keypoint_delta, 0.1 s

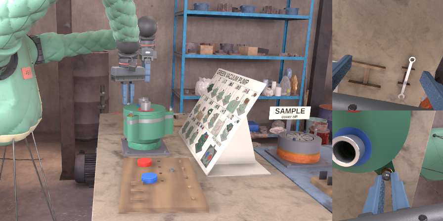R -129 239 1204, 0 100 1, -88 0 -48, 12. L -80 183 1445, 0 100 0, -17 0 99, 110. Camera 389, 1 22 98, 100 -3 0

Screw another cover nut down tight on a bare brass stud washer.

R504500500500500485501500517 L500499500500501500500501500
